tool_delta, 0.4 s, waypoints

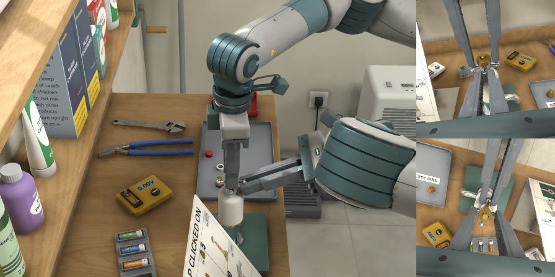R 37 730 799, 0 100 0, 5 0 -100, 33. L 69 757 799, -91 42 2, 2 0 100, 10. Base. Camera 1775, -1 62 78, 100 1 0

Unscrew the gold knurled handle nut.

R500500500500500622500 L500500500500499501490 B500500500
